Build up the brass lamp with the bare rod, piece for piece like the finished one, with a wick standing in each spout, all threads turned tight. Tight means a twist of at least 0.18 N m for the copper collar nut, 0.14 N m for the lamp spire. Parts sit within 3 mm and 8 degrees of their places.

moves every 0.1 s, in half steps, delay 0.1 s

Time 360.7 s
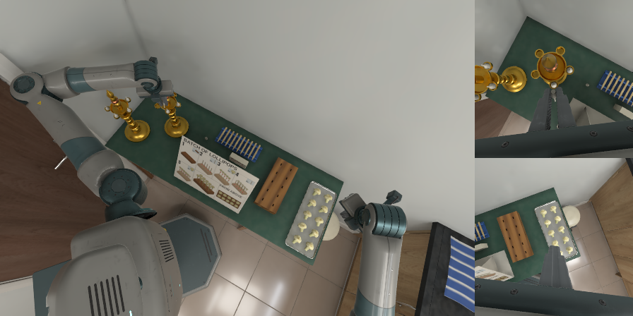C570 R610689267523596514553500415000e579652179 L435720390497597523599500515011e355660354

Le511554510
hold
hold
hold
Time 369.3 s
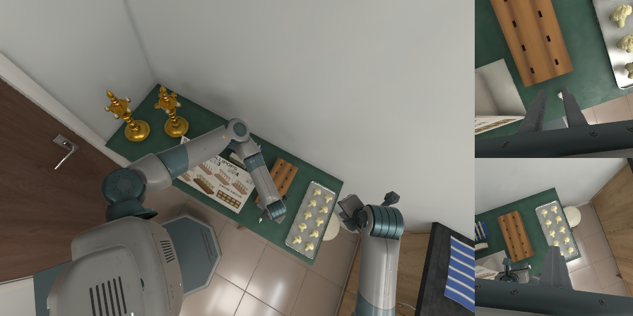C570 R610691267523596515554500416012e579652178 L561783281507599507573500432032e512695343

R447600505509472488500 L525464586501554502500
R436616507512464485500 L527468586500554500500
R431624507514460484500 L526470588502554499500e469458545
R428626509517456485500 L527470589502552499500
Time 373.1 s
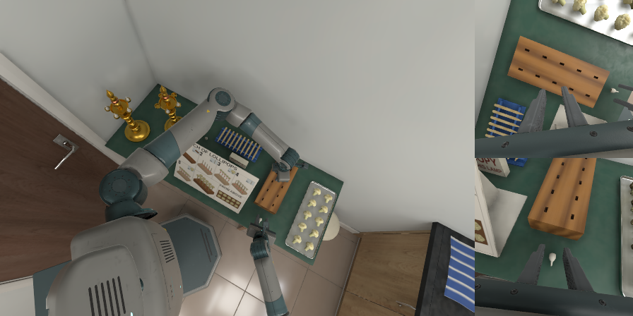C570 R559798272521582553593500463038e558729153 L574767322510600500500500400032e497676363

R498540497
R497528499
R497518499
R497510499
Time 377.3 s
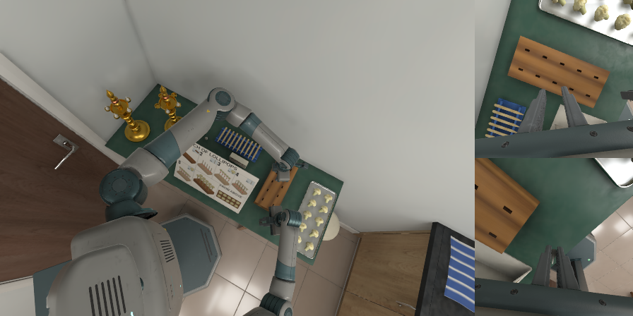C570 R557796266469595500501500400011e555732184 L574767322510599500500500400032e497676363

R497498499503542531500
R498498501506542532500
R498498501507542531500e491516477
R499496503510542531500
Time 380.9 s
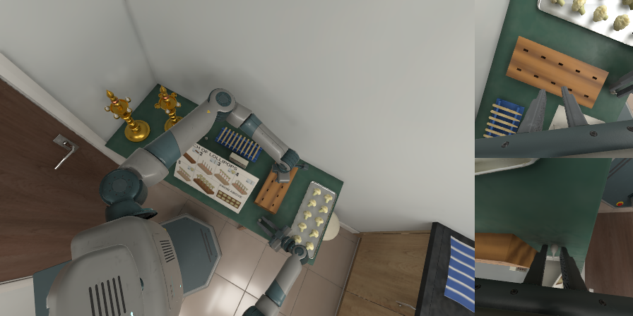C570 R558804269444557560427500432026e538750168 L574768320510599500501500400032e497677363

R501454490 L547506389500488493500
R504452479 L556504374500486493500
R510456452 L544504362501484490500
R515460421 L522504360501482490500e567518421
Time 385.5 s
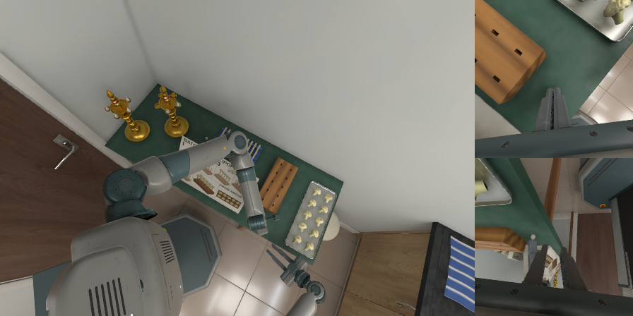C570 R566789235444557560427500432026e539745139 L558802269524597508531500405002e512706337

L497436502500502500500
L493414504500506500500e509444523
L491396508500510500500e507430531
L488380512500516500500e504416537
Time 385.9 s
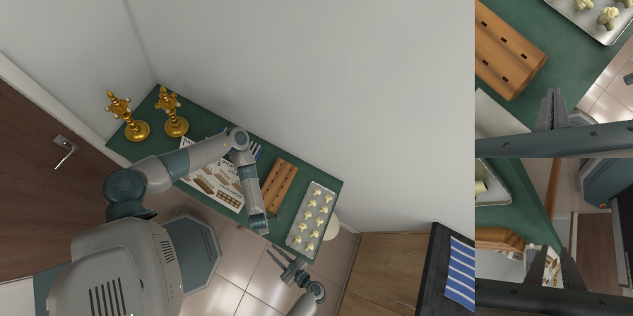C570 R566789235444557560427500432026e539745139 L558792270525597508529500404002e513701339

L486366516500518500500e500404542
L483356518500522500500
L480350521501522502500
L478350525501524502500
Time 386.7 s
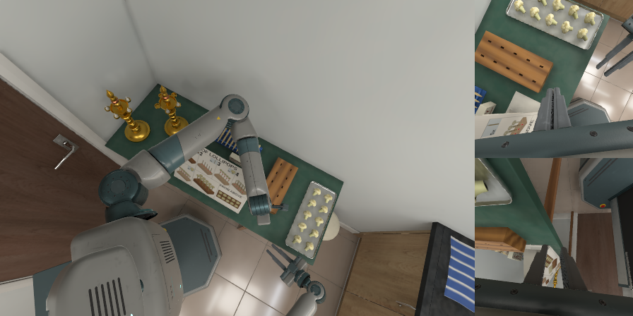C570 R566789235444557560427500432026e539745139 L552749277526597502506500400002e509671353

L455396598500528500500
L449414616501528502500
L447430624501528502500
L444446631501528502500e341472589
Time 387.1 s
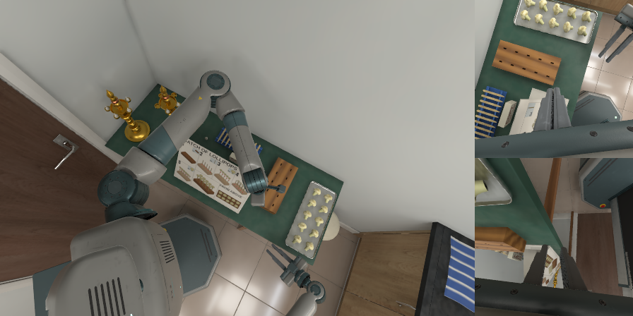C570 R566789235444557560427500432026e539745139 L546733292526597498491500400002e493659367

L445458635500530500500e335480576
L442468639500530500500
L441476640500530500500
L438482639500530500500
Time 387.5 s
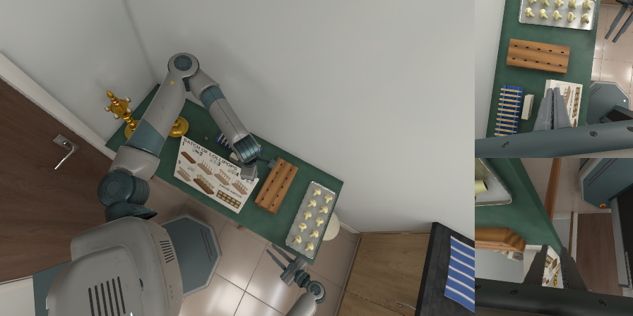C570 R566789235444557560427500432026e539745139 L537727314525597493475500403002e467655380

L434486637500530500500
L430486635501530502500
L426488632503530501500
L420488629503530501500
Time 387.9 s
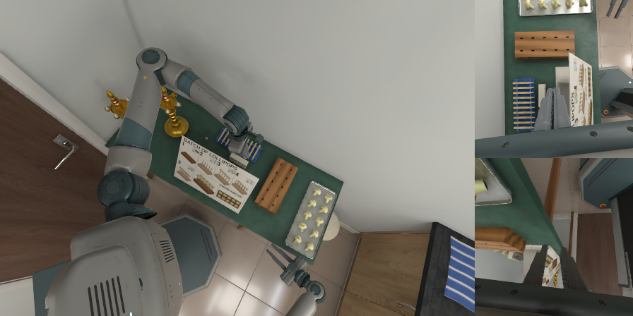C570 R566789235444557560427500432026e539745139 L527725335524597489460499408002e441658386

L413488626503530501500
L406488621502530499500
L403486616500530500500
L396488613500530500500
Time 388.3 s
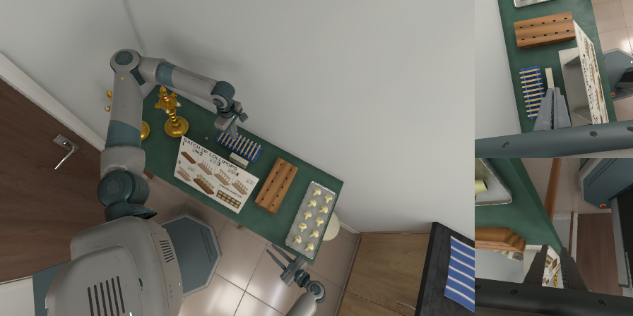C570 R566789236444557560427500432026e539745139 L514723355522596486446500416002e419661386

L393486608501530502500
L388486604503530501500
L382486598503530501500
L377486594503528501500
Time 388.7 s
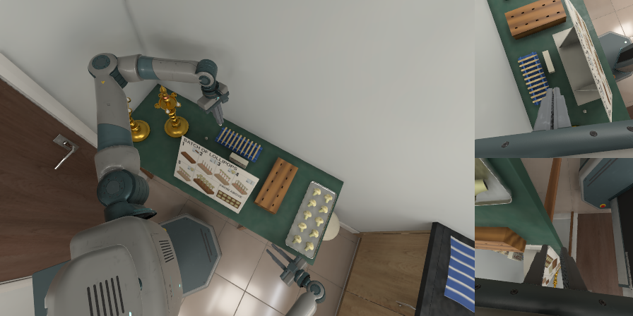C570 R566789236444557560427500432026e539745139 L497721372519596482433500426002e401664382

Re502498503 L375488591501528502500e420520469
L373488588501528502500e427520470
L372490586501528502500e437524471
L371492584501526502500
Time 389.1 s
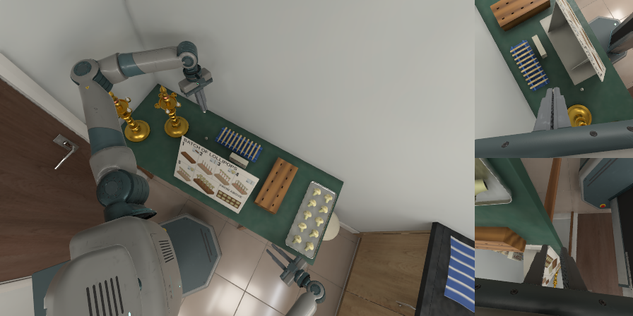C570 R565789235444557560427500432026e539745139 L478720387517596480423500437002e387666377

L371492584501526502500
L375494584501524502500
L380496583501524502500
L389502580501522502500e481508488
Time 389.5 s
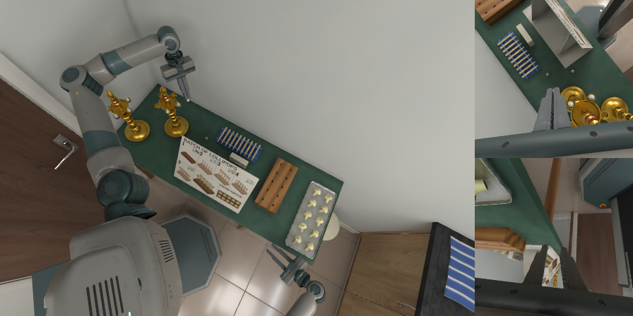C570 R566789236444557560427500432026e539745139 L459719401514596477415500448002e378669372

L401512575503518501500
L420526568503516501500
L435538559503514501500
L456542543
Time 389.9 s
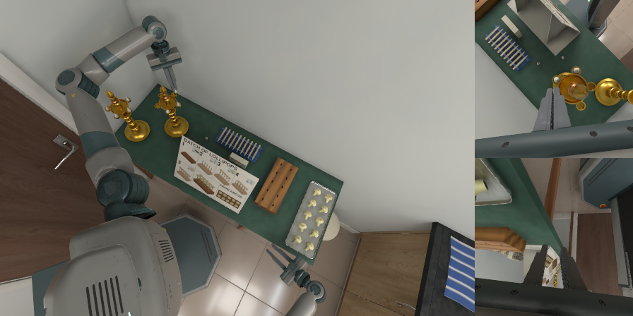C570 R566789236444557560427500432026e539745139 L444721412512596476410500457002e375670370

L473538528501508502500
L485524514
hold
hold
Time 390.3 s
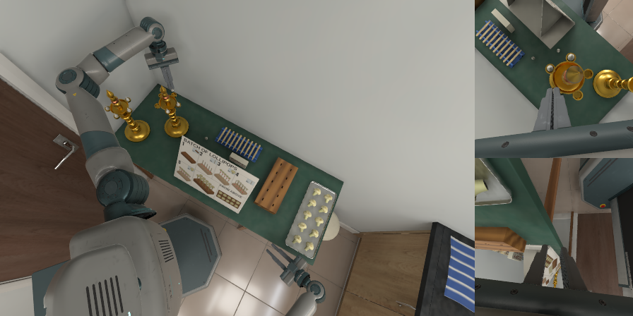C570 R566789236444557560427500432026e539745139 L439727417510596476408500461002e375670371

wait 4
L501498497
L501498494
hold
hold
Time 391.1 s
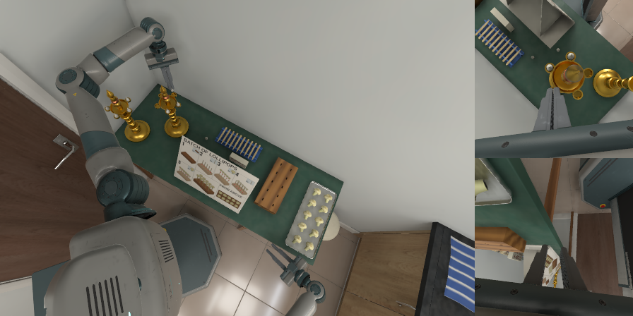C570 R566789236444557560427500432026e539745139 L439727418510597476408500461002e376670371

hold
hold
L499504498
L500514500
L500530500
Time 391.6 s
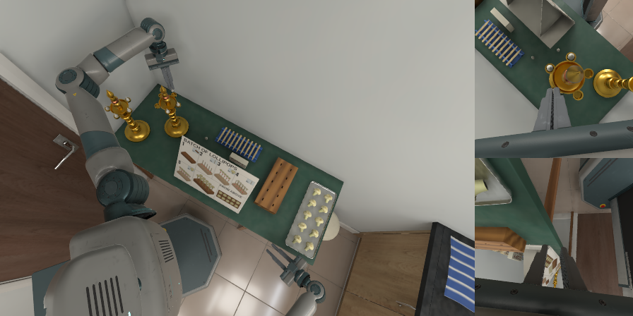C570 R566789236444557560427500432026e539745139 L439728417510597476408500461002e375670371

L499540498
L499540498502500499500
L498534497
L499524498
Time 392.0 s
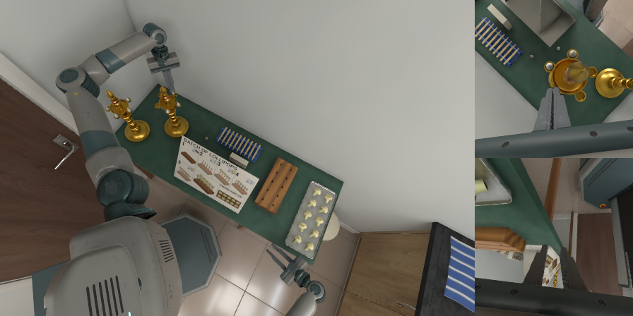C570 R566789236444557560427500432026e539745139 L440734418510597476408500461002e376670371

L498516497
L499508498
L501504497500500500518
hold
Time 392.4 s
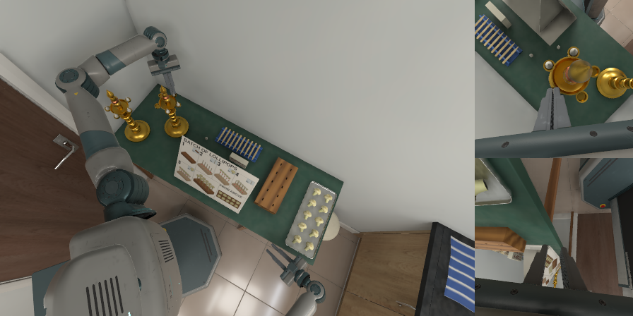C570 R566789236444557560427500432026e539745139 L439737418510597476408500461004e375670371

hold
L498498497
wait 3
L497490499
L497482502
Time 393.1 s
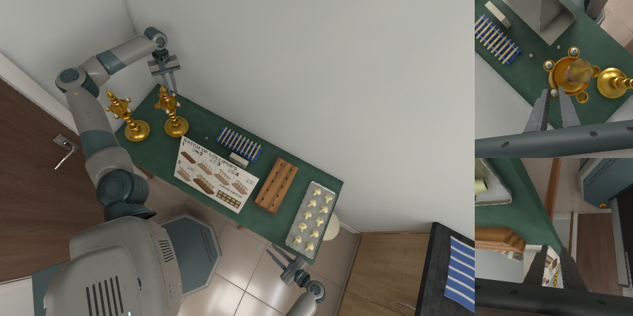C570 R566789236444557560427500432026e539745139 L440737418510597476408500461020e375670371

L496466505e507506503
L495452508500500500506
L496434509502496499500
L500424507503494501500
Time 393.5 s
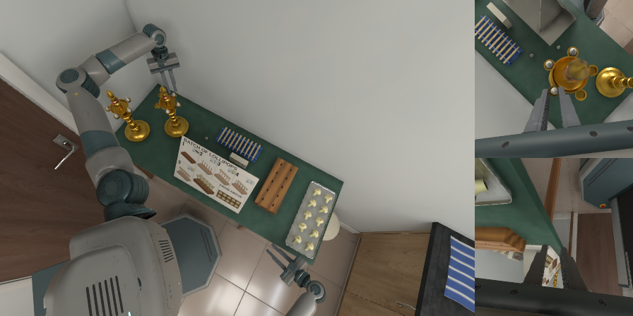C570 R566789236444557560427500432026e539744139 L439733419510597476408500461026e376670371

L520438490504488502500
L544462468505484504500
L565498449507482503500
L574524438507480503500
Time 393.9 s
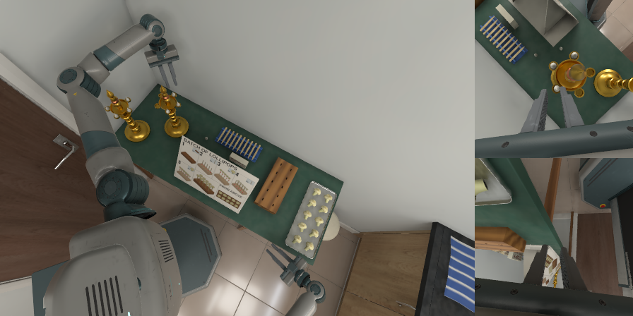C570 R565789236444557560427500432026e539744139 L441724418511597478410500456026e376670371

L577544434507478503500
L577552434507476503500
L579560430508474505500e518500510
L583564428508472505500e528500515
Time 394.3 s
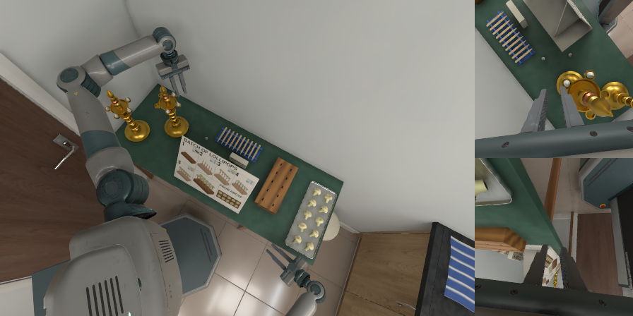C570 R566789235444557560427500432026e539744139 L453729409510598484416500446026e377669371

L586574426509470506500e539500521
L584582427509468506500
L575600435509466506500
L564614444509466506500
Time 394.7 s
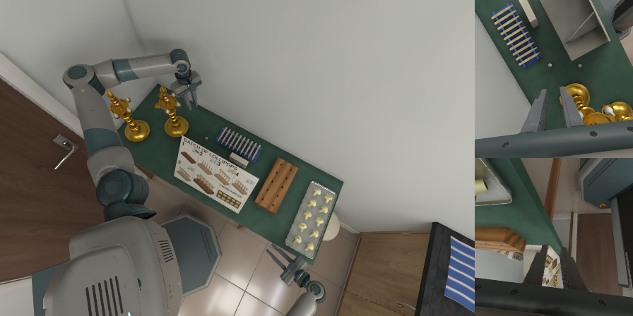C570 R566789235444557560427500432026e539744139 L467741399508599490425500434026e382669374

L548628456507466507500
L536636466507468507500
L525642475507468507500
L518642480507470507500
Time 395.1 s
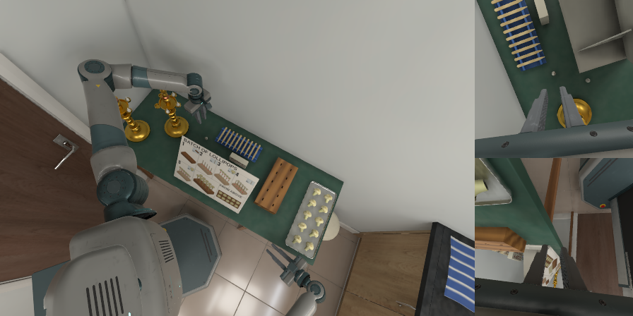C570 R566789236444557560427500432026e539744139 L476760392505600495439499421026e392667379

L515638482506474506500
L511630484506478506500
L505604490
L501576494502492503500
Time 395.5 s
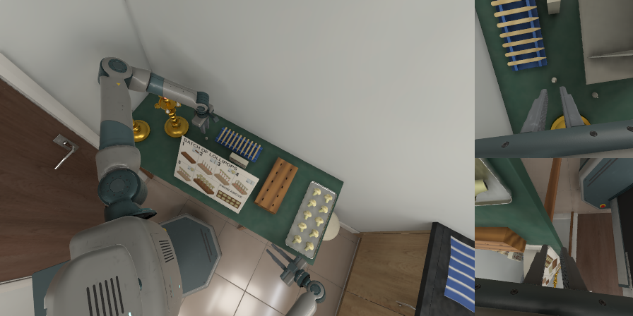C570 R566789236444557560427500432026e539744139 L479782389501600499451500413026e406669383

L500542496
hold
hold
hold
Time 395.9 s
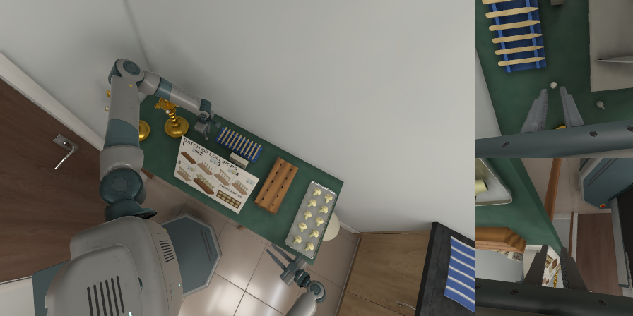C570 R566789236444557560427500432026e539744139 L479792389499600500455499411026e412671385

hold
L499508498
L499520498
L499536498
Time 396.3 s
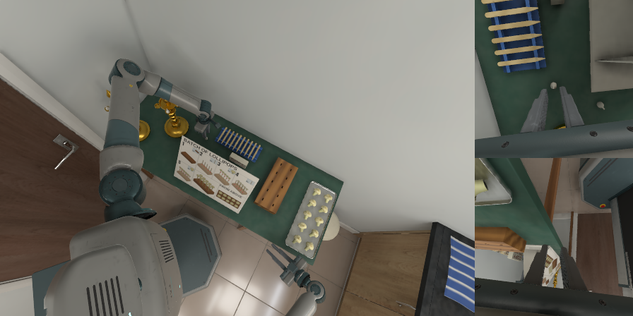C570 R566789235444557560427500432026e539744139 L479793389500600500454500411026e413672385

L499548498
L499546498
L499538498
L499526498
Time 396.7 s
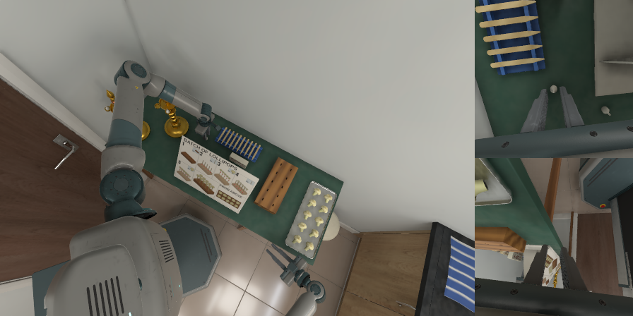C570 R566789236444557560427500432026e539744139 L479800389499600500454499411026e417674385

L498516497
L498510497
hold
L499502498
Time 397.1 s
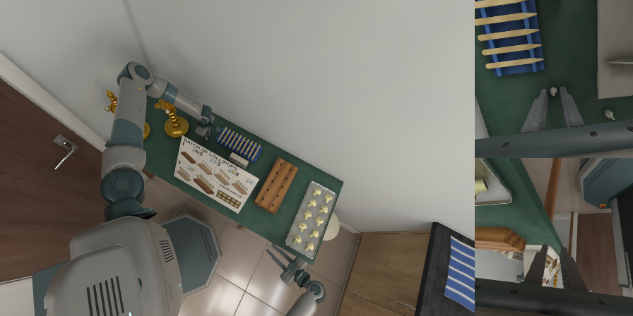C570 R566789236444557560427500432026e539744139 L479803389500600500454500411026e419675385

hold
L499498498502500499474
hold
hold
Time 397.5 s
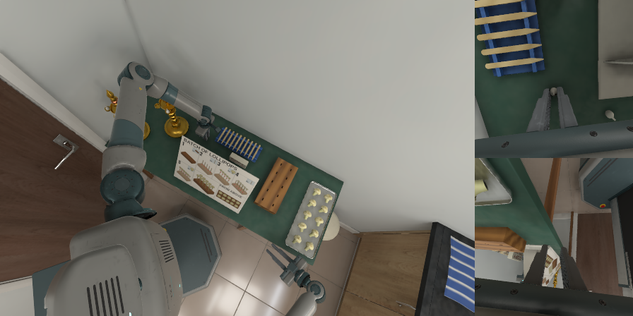C570 R566789236444557560427500432026e539744139 L479803389500600500454500411004e419675385

hold
hold
hold
L499490498
L499480498
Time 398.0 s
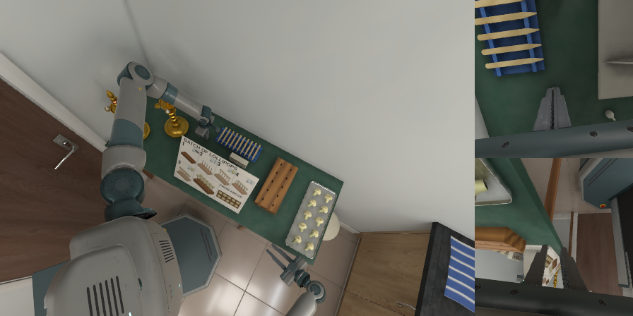C570 R566789236444557560427500432026e539744139 L479803389500600500454500411002e419675385

L499458498
L499438498
L499414498
L494394499
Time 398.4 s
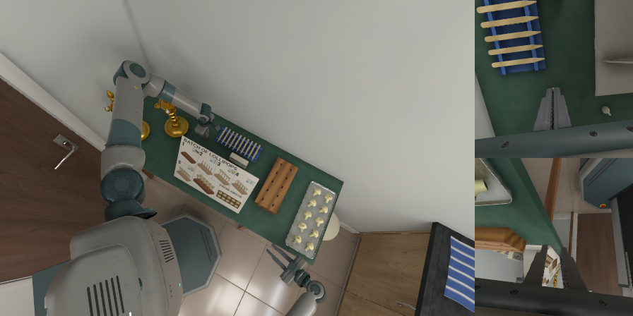C570 R566789236444557560427500432026e539744139 L479797389500600501454501411002e416674385

L494376499
L493362500
L491354501
L491348501498500501500
